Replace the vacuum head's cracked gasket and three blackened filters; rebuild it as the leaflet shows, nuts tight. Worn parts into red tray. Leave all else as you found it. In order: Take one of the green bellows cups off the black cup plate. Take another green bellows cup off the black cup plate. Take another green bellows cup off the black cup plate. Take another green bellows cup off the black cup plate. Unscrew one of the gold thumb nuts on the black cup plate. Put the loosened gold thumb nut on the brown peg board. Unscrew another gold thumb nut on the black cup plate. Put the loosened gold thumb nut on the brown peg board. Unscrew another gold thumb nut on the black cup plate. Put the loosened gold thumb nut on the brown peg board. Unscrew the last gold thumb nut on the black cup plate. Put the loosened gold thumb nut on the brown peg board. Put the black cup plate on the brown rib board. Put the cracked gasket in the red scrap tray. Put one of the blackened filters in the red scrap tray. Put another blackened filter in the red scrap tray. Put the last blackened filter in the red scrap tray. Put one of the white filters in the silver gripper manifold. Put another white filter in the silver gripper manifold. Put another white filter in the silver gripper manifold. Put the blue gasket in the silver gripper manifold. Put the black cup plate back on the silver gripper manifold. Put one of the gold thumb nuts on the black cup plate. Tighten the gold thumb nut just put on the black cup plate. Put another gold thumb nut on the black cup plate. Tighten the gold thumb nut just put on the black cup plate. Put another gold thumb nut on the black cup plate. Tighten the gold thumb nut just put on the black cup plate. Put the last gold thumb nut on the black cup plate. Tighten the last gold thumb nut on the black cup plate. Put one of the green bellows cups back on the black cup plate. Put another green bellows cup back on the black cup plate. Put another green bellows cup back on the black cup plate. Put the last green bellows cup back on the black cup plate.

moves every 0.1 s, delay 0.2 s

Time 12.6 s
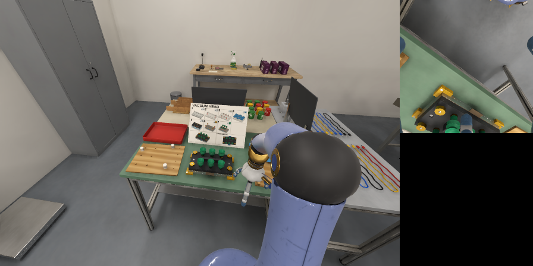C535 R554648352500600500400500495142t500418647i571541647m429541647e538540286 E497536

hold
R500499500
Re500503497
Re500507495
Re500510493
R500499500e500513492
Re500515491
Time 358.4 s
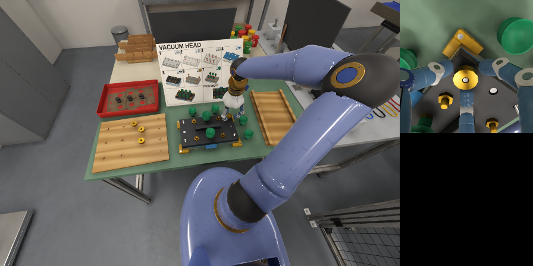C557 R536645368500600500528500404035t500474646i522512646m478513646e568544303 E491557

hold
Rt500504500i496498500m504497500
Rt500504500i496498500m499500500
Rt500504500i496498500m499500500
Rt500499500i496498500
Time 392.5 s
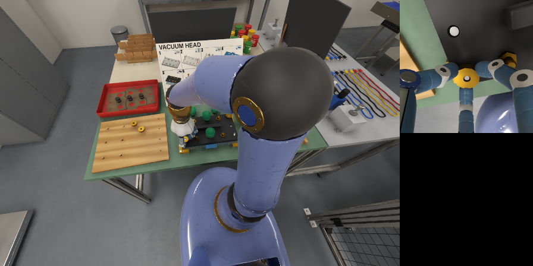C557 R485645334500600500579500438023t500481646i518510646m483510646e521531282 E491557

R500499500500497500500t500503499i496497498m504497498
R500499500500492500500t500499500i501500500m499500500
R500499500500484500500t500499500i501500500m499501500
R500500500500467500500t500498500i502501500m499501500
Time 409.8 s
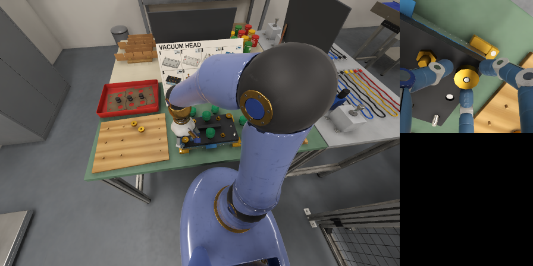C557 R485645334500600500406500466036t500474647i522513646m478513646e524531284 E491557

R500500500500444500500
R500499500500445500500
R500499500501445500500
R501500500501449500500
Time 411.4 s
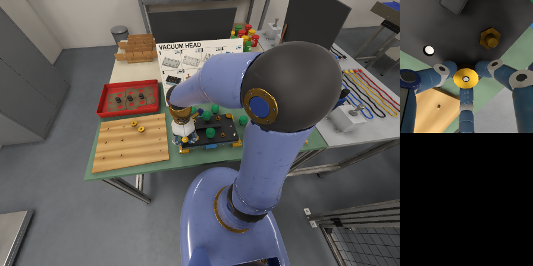C557 R485645334500600500522500402026t500478647i517509648m481511648e525531284 E491557

Rt500525488i474486482m527485482
Rt500523489
R501499500500503500500t500523488i474484481m528485481
R501499500500521500500t500525486i471482478m530483478
R501499500500540500500t500528484i468481475m533482475
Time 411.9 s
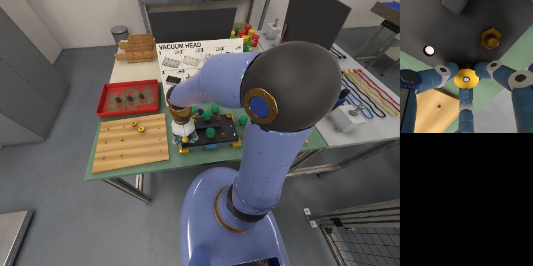C557 R485645334500600500521500402022t500481646i516510646m483509646e525531284 E491557

R501499500500548500500t500529483i467480473m534481473
R501499500500549500500
R501499499499550500500
R500499499499550500500
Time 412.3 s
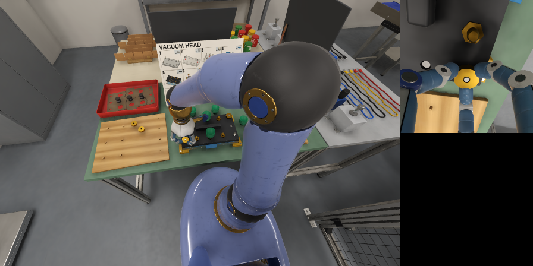C557 R485645334500600501464501407021t500482646i516510646m483509646e524531284 E491557

R500499499500550500500
R501499499500549501500
R500499499500549501500
R500499500500550500500
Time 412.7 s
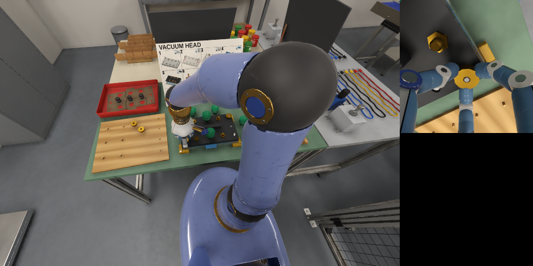C557 R485645334500600500410500456021t500482646i516510646m483509646e524531284 E491557

R500499500500550500500
R500499500500550501500
R500499500500549501500
R500499500500550501500
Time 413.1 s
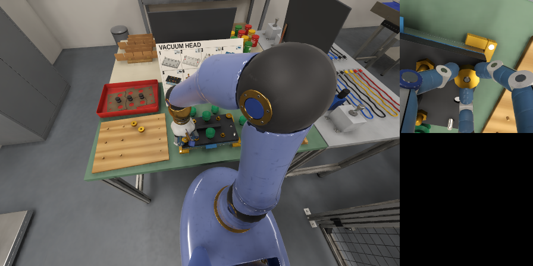C557 R485646334500600500404500529021t500482646i516510646m483510646e524531284 E491557

R500499500500550500500
R500499500500548500500t500528483i467479472m534482473
R500499500500540501500
R500498500500533501500
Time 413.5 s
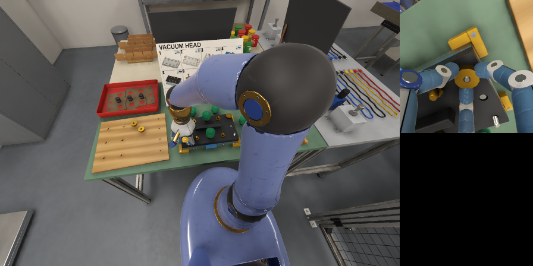C557 R485646334501600500449500586021t500482646i516510646m483510646e523531284 E491557

R500498500500529500500
R500499500500529500500t500523488i471483479m528484481
R500498500500529500500t500520490i474485483m524486485
R500498500500529500500t500521489i471485480m525484483
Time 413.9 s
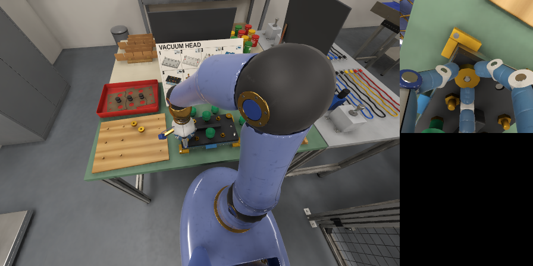C557 R485646334500600499497501600021t500482646i518508646m485511646e523531284 E491557

R499499500501528500500t500520490i471486482m522484485
R499499500501528500500t500523487i468485478m525482481
R500499501500529500500t500526485i465483474m528480478
R500499501500529500500t500528483i463482471m531478475
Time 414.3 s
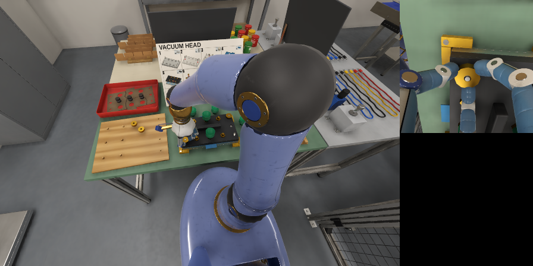C557 R485646334500600500539500592022t500481646i519508647m486512646e523531283 E491557

R500498501500529500500i462483471m530478475
R500498501500529500500m528476475
R501498500500529500500i462488472m528474474
R501498500501528500500i462491473m527472474
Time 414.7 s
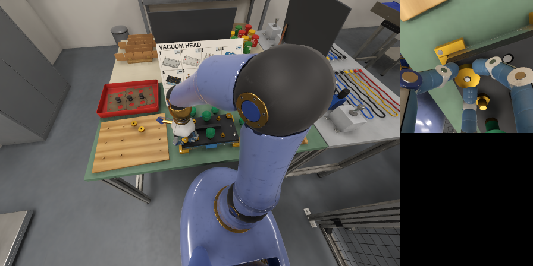C557 R485646334500600499575500567021t500482646i518503646m487514646e523531283 E491557

R501498500500529500500i461494473m525469474
R502498500500529500500t501527484i461496474m523467475
R502498500500529500500t501527484m522465475
R502498499500528500500t501527484i460498473m522465474
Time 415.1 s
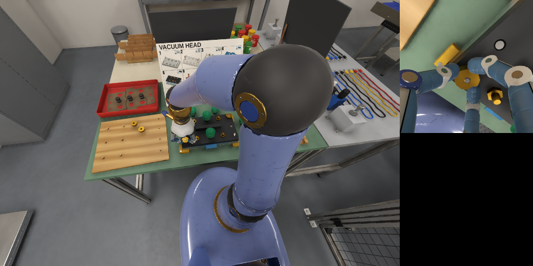C557 R485646334500600499596500529021t500482646i518500645m490517645e522531283 E491557

R502498499500522500500t501527484i459499474m521463474
R502498499500514500500
R501499500500500500500t501527484i459501474m520461473
Rt502527484i459502474m519460473
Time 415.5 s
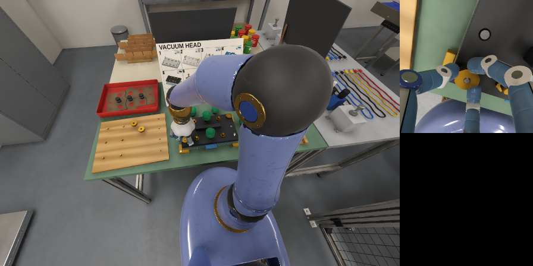C557 R485646334499600500600501495021t500482646i518500645m490517645e522531283 E491557

R501499499t502527484i459503474
Rt502527484i459504474m519459472
Rt502527484i458504474m519458472
Rt502526484i459504474m520460472
R501499499500500500500t501513494i477501490m513477488
R501499499500499500500t500499500i499500500m501500500
R501499499500498500500i501500500m499500500
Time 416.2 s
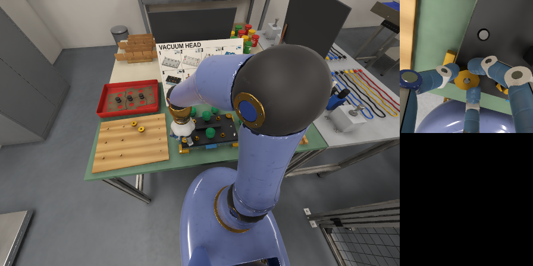C557 R485646334499600500600501498021t500482646i518500645m490517645e522531283 E491557

R500500499500498500500t500499500i501501500m498501500
R500500500t500499500i500502500
R500499500500499500500t500497500i501503500m497501500
R501493500t500490500i507509500m489502500
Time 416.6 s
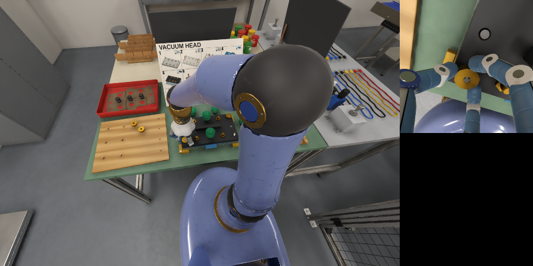C557 R485646334499600499600501501026t500480646i521500646m488519646e522531283 E491557

R501484500i508513500m488498501
R493477502500498500500t500494500i505512500m490497501
R481474506500493499500i501507501m495496501
R468480511500480499500m498498500
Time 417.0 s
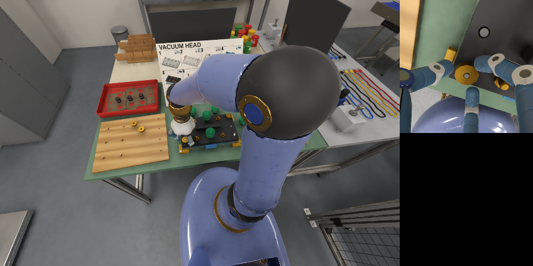C557 R484641334499600500600501502041t500471646i526510646m478518646e524530281 E491557

R459491515500462500500m499499500
R454498516500452500500i499500500m499499500
R453500516501449500500
R453500516501448501500
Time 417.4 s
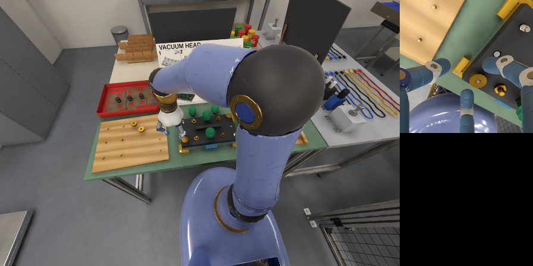C557 R470634339500600499591500541043t500470646i526515647m475515646e516533288 E491557

R452500517501447501500
R453501517501448500500
R453501516500448500500
R456507515500449501500
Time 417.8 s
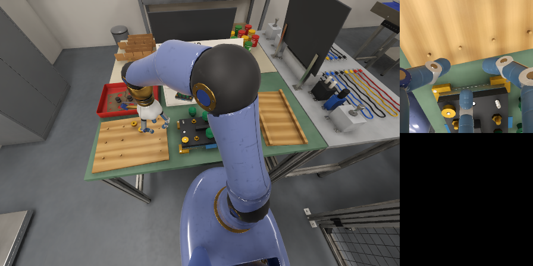C557 R449634346500600500536500593043t500470646i526515647m475514646e505540300 E491557

R462517514501450501500
R474524510501459501500
R488527505501475501500
R498520501501488501500
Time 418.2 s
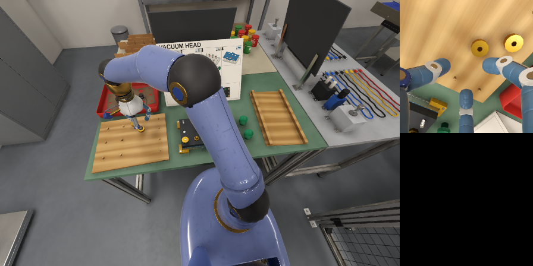C557 R432639353501600500462500593043t500470646i526515647m475514646e495551311 E491557

R500508499
hold
hold
R500508501
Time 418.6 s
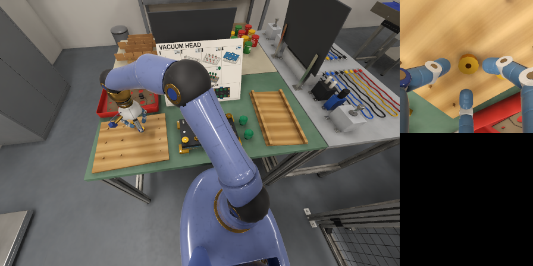C557 R430646353500600500448500585043t500470646i526515647m475514646e494553313 E491557

R499516502
R499518502
R500515501
R500509500
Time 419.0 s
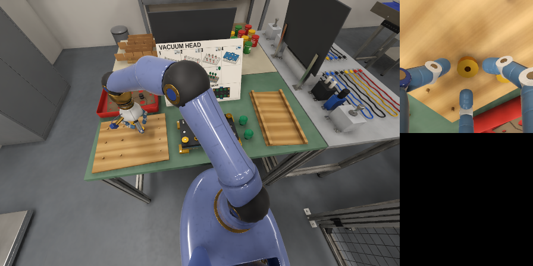C557 R430650354500600500448500585043t500470646i526515647m475514646e493555314 E491557

hold
hold
hold
Rt500504500i496498500m504498500
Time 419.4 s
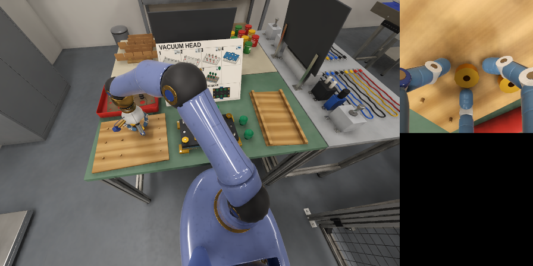C557 R430654354500600501448499585043t500470646i526515647m475514646e492556315 E491557

hold
Rt500504500i496498500m504498500
Rt500504500i496498500m504498500
Rt500504500i496498500m504498500
Rt500504500i496498500m504498500
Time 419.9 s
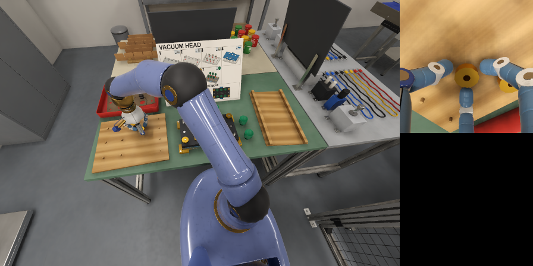C557 R430654354500600501448499585035t500475646i522513647m478512646e493556315 E491557

Rt500504500i496498500m504498500
Rt500504500i496498500m504497500
Rt500500501i499500500m501499500
Rt500504498i493496497m507496497
